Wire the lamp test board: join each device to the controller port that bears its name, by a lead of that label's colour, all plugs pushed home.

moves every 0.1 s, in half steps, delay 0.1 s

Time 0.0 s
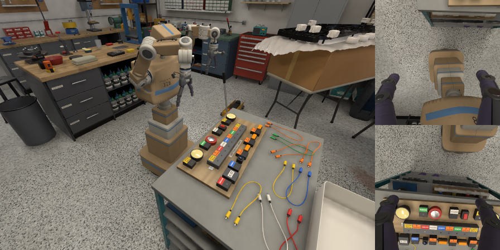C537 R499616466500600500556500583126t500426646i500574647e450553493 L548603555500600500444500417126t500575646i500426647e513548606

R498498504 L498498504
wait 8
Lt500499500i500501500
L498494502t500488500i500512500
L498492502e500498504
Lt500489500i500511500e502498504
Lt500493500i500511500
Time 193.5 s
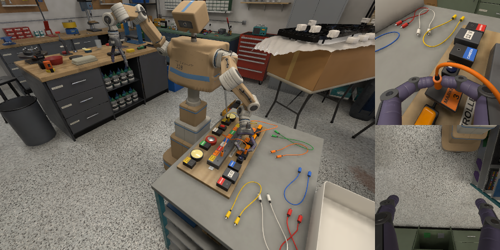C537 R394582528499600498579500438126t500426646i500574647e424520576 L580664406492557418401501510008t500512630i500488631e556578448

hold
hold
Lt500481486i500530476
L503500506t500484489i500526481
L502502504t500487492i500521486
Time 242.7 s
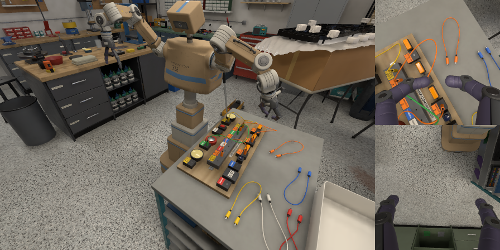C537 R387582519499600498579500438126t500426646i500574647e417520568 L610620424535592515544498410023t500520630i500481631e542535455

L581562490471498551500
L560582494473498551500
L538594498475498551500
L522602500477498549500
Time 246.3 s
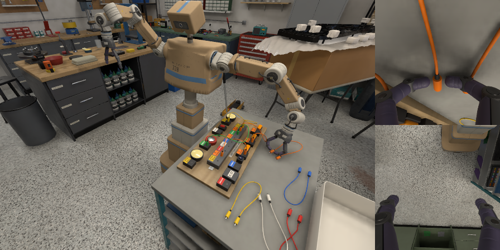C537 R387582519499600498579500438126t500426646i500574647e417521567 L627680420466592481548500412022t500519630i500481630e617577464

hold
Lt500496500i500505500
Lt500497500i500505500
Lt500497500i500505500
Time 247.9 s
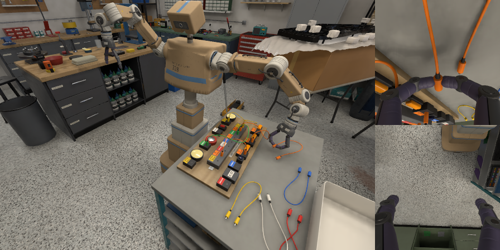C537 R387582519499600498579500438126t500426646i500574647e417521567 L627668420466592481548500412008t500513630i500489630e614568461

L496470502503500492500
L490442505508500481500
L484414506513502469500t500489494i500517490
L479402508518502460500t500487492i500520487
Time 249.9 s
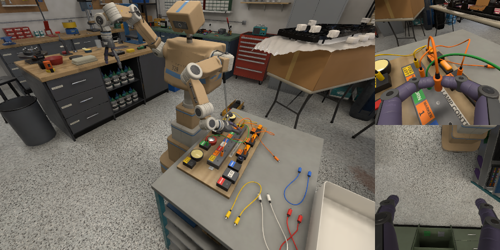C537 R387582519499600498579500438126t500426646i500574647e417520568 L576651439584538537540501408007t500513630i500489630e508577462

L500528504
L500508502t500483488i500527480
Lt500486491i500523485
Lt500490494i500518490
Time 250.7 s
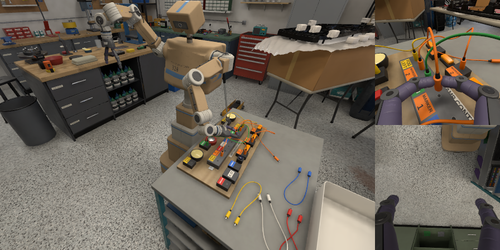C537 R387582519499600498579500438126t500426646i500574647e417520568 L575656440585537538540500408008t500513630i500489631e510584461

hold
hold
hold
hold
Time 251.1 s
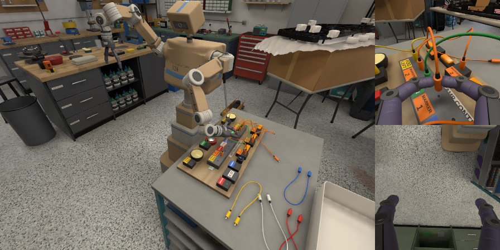C537 R387582519499600498579500438126t500426646i500574647e417520568 L576656439585537537540500408008t500513630i500489631e510584461

hold
L502502502
L500506502502500500500
L500508502
L500510502
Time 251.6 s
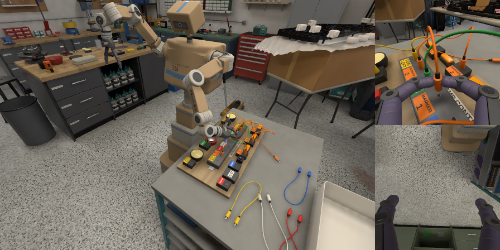C537 R387582519499600498579500438126t500426646i500574647e417520568 L576657439585537538540501409008t500513630i500489631e511585460

L500510502500498498500
L500510502
L502508502
L502506504
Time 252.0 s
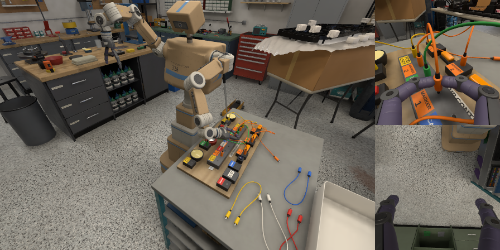C537 R387582519499600498579500438126t500426646i500574647e417520568 L575660439585536539541501409008t500513630i500489631e512587459

L500504502
L500504502
L502504502
L502504502t500489494i500518489
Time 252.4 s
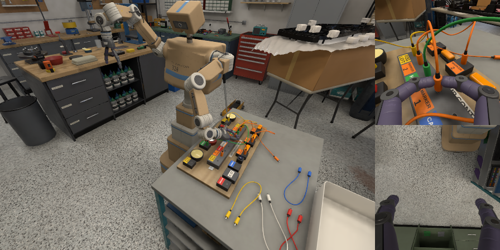C537 R387582519499600498579500438126t500426646i500574647e417520568 L576661439585536539541501409008t500513630i500489631e513588459

L502506502t500487492i500521486
L502506502t500485490i500524483
L502508502t500483489i500526481
L502498502t500481487i500528478
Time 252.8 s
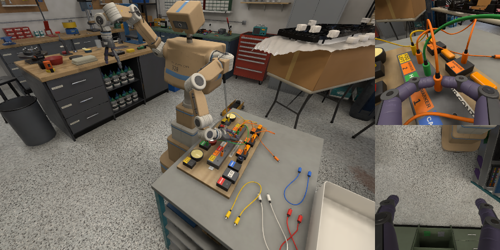C537 R387582519499600498579500438126t500426646i500574647e417520568 L576662440585536539541500409007t500513630i500489631e513589459

Lt500481486i500529476
hold
Lt500481486i500530476
hold
hold
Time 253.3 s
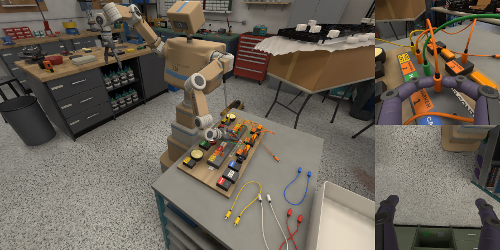C537 R387582519499600498579500438126t500426646i500574647e417520568 L576662439585537539541501409007t500512630i500489631e513589459

Lt500482487i500529478
Lt500485490i500524483
L502500502t500488493i500520488
L502504502t500490494i500517490
L502506502i500518489
L502510502t500487492i500521486
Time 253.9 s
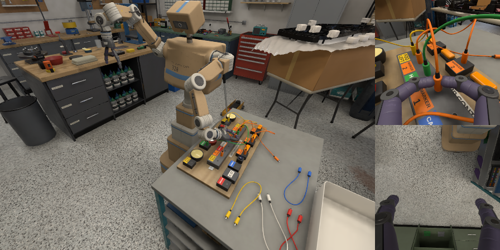C537 R387582519499600498579500438126t500426646i500574647e417520568 L576662439585536539541501409007t500513630i500489631e513589459

L502512502t500485490i500524483
L502516502t500483489i500526481
L502516502t500482487i500529478
L504516502t500480485i500531475
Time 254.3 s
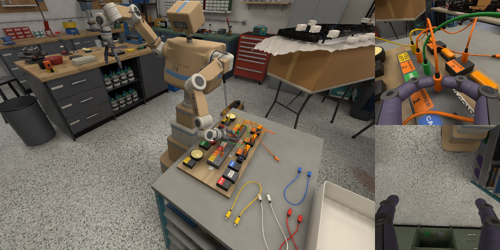C537 R386582520499600498579500438126t500426646i500574647e417520568 L575663439585536539541500409007t500512630i500489631e514590459

L504516504
L502518504t500480486
L502522504502502502500
L504500500500500500500
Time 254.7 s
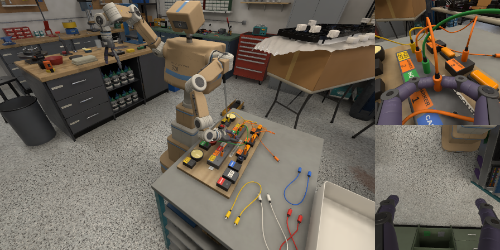C537 R386582520499600498579500438126t500426646i500574647e417520568 L576664439585536539542500409007t500512629i500489630e514591458

L502498502502500502500
L504500502502500500500
hold
hold
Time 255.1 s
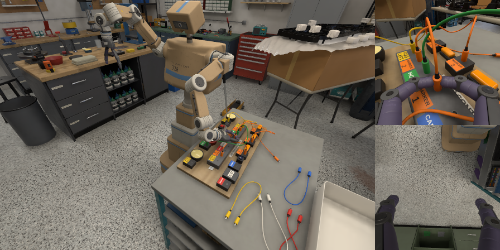C537 R387582519499600498579500438126t500426646i500574647e417520567 L576664439585536539542501409007t500512629i500488631e514590458

hold
L502498502500500500500
hold
hold
hold
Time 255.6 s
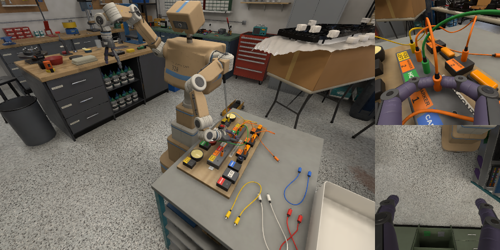C537 R387582519499600498579500438126t500426646i500574647e417520568 L576664439585536539541500409007t500512629i500488631e513590459

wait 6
L502498502502502500500
Le504516502
Le508522499
Le510522497
Le513520493
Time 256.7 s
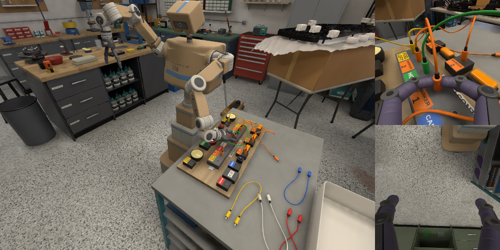C537 R387582519499600498579500438126t500426646i500574647e417520568 L576664439585536538540501409007t500512629i500488631e514592459

Le517520490
Lt500483488i500529478
L502500504t500492494i500516489
L502502504t500503500i500499498
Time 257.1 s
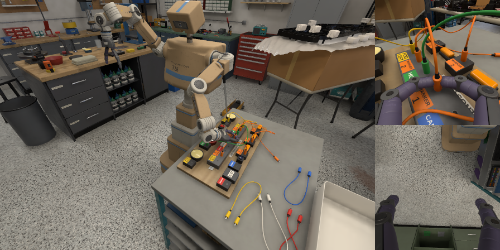C537 R387582519499600498579500438126t500426646i500574647e417520568 L576664439585536538540501409007t500512629i500488631e515596459

Lt500508501i500492500
Lt500508501i500491500
Lt500507501i500492501
Lt500502500i500497500
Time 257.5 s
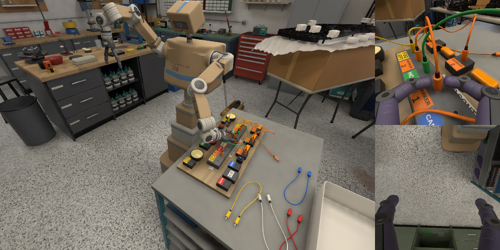C537 R387582519499600498579500438126t500426646i500574647e417520568 L576664439585536538541501409019t500519630i500483630e516596458

Lt500499500
Li500501500
hold
L500496502
L498494500
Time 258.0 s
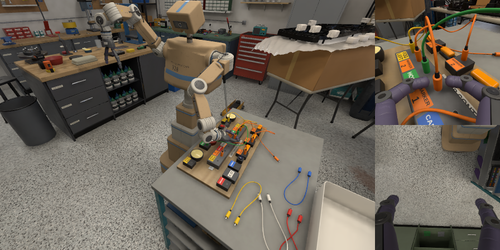C537 R387582519499600498579500438126t500426646i500574647e417520568 L576664439585536538541501409023t500520630i500481630e516596458

L488488497
L471474489
L456454482
L448428479
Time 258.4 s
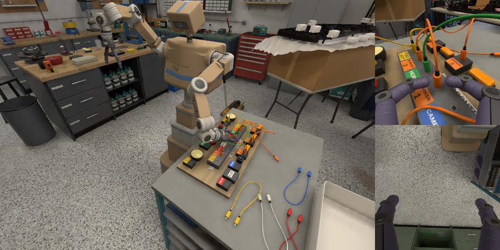C537 R387582519499600498579500438126t500426646i500574647e417520568 L573662438585536538541501409023t500520630i500481630e516594458

L456406482e495436492
L475394492e490434501
L492388499
L500386502
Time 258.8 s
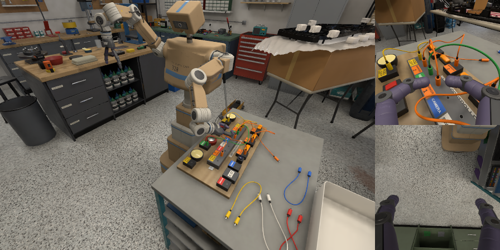C537 R387582519499600498579500438126t500426646i500574647e417520568 L564644434585536538540501408023t500520630i500481630e513581458

L502384504
L502384504
L502396504
L504422504
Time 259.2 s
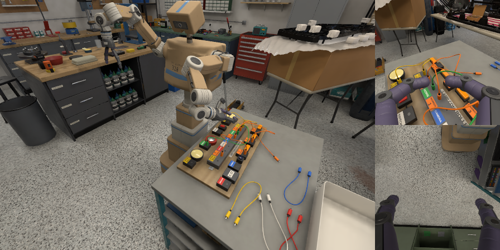C537 R387582519499600498579500438126t500426646i500574647e417520568 L563621434585537538540501408023t500520630i500481630e509567463

L504448504
L504476504
hold
hold
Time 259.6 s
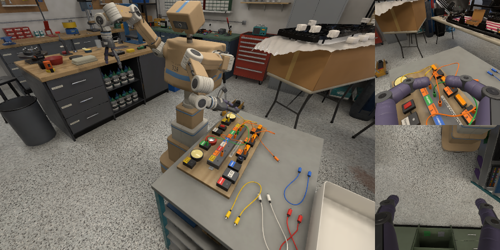C537 R387582519499600498579500438126t500426646i500574647e417520568 L563610434585536538541501409023t500520630i500481630e509560465

hold
hold
L504500504
L505500506
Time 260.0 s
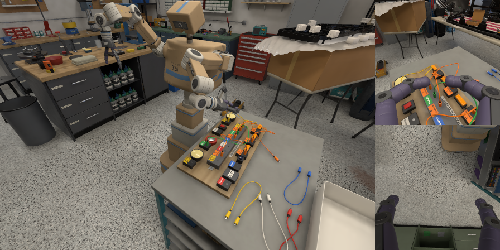C537 R387582519499600498579500438126t500426646i500574647e417520568 L563610434585536538541501409023t500520630i500481630e509561465

hold
hold
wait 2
L508502503
L517510504502498502500
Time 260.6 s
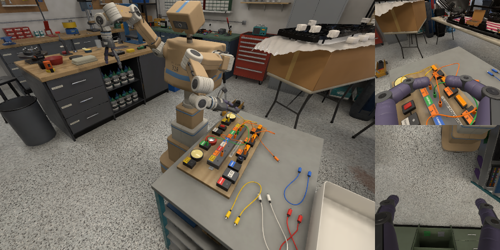C537 R387582519499600498579500438126t500426646i500574647e417520568 L563610434585536538541501409023t500520630i500481630e508561465

L526520503
L537528504504496500500
L547534505506496499500
L559538504506496499500
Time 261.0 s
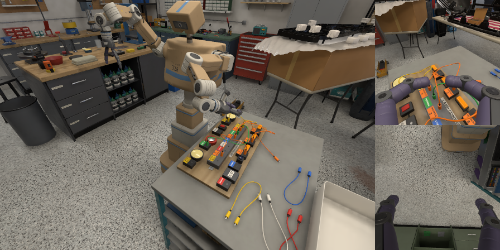C537 R387582519499600498579500438126t500426646i500574647e417520568 L568614434584535541542503409023t500520630i500481630e509565463

L571542503506500499500
L583540502504502498500e509568487
L590536499506506495500
L600528494505512493500
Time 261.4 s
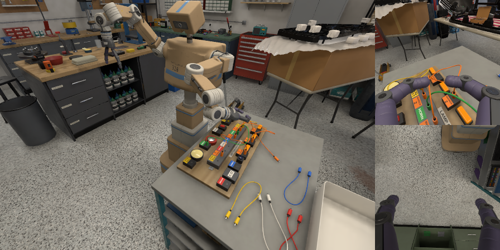C537 R387582519499600498579500438126t500426646i500574647e417520568 L582623434584533543544507410023t500520630i500481630e511578459

L609518487507520491500
L616502474507526487500
L627488449500538482500
L638468412490554477500
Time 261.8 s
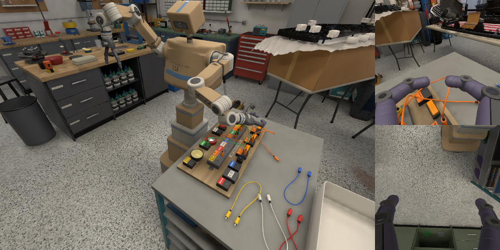C537 R387582519499600498579500438126t500426646i500574647e417520568 L604627431590525535534509406023t500520630i500481630e516596458

L632442378479568472500
L616408353476578466500e560566498
L582376343482588460500e560552496
L537354349495592450500e562546498
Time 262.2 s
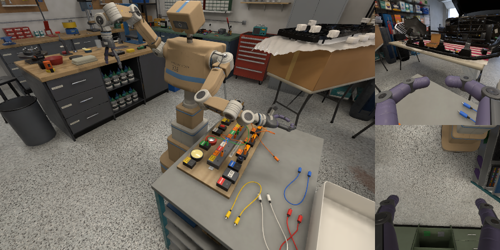C537 R387582519499600498579500438126t500426646i500574647e417520568 L631616406599508492493496400022t500520630i500481630e528613458

L486344359512594438500e568548501
L437352372529594427500e575546504
L393386394546590417500e577542506
L363416418557582406500e589534505
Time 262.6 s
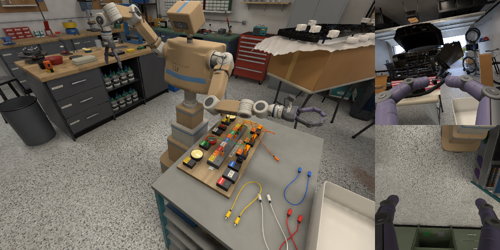C537 R387582519499600498579500438126t500426646i500574647e417520568 L630586375572477435437517424022t500520630i500481630e541621457

L345436441561572393500e615526500
L351448463555558392500e636508496
L365466478548544399500e648488495
L384496486543532409500e642468495
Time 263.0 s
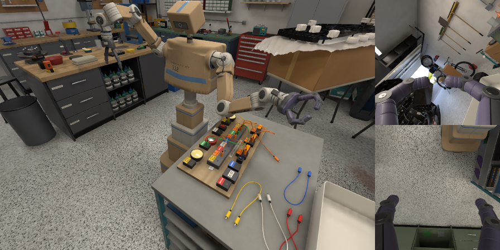C537 R387582519499600498579500438126t500426646i500574647e417520567 L600572360514482403449583477022t500520630i500481630e562626457

L407532493546522415500e629454499
L438564500546512417500e613444501
L469586507546504415500e597438502
L491600513547500407500e583436502
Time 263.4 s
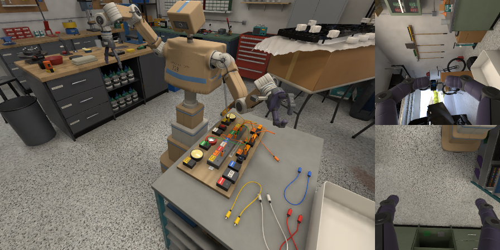C537 R387582519499600498579500438126t500426646i500574647e417520568 L580578358496512401506599512022t500520630i500481630e588619458

L512600519542498403500e561440502
L526592521539500406500e544450501
L534582523535502410500e530458501
L538564522530502423500e522464500
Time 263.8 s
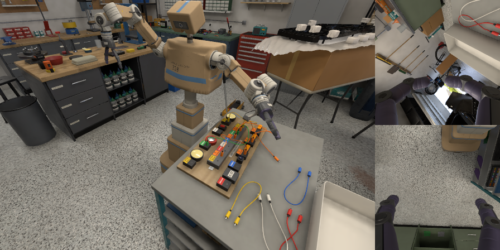C537 R387582519499600498579500438126t500426646i500574647e417520567 L583602361519539410570560540022t500520630i500481630e604605459

L539552524527502431500e516470498
L536536522523500445500e510478497
L532526519518500456500
L526516515513500469500
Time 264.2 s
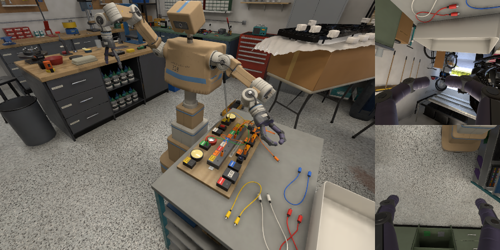C537 R387582519499600498579500438126t500426646i500574647e417520567 L590612365536542416587518546022t500520630i500481630e607601460

L517510512510500479500
hold
hold
hold
